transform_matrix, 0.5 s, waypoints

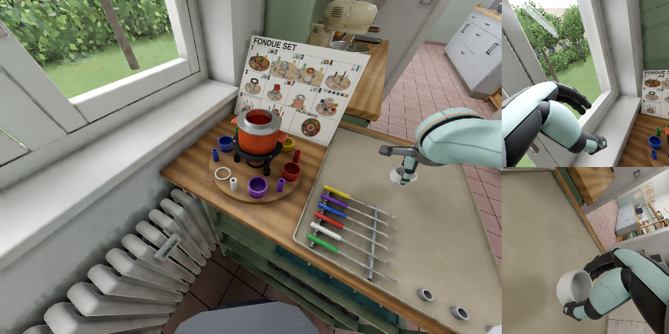R 428 -462 81, -17 -19 -97, 73 -69 1, 44, tips 13 11 105, 18 68 105, 3 67 105. L 396 224 486, 36 -42 -84, -92 -33 -23, 45, tips 12 -10 104, 20 -67 105, 6 -68 105. Base. Head -6 36. Camera 198 -11 425, 64 -9 -76, -11 -99 2
right matrix: 0.664 0.728 -0.170 0.428 0.704 -0.685 -0.188 -0.462 -0.254 0.005 -0.967 0.081; gripper: 0.044; thumb: 0.013 0.011 0.105; index: 0.018 0.068 0.105; middle: 0.003 0.067 0.105
left matrix: 0.177 -0.917 0.358 0.396 -0.848 -0.327 -0.417 0.224 0.499 -0.230 -0.836 0.486; gripper: 0.045; thumb: 0.012 -0.010 0.104; index: 0.020 -0.067 0.105; middle: 0.006 -0.068 0.105
base: 0.000 0.000 0.000
head: -0.111 0.634

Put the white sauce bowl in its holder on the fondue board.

right matrix: 0.521 0.842 -0.139 0.408 0.814 -0.539 -0.217 -0.369 -0.257 0.000 -0.966 0.161; gripper: 0.029; thumb: 0.014 0.028 0.102; index: 0.017 0.056 0.103; middle: 0.003 0.060 0.103
left matrix: 0.177 -0.917 0.358 0.396 -0.848 -0.327 -0.417 0.225 0.500 -0.230 -0.835 0.486
head: -0.106 0.643
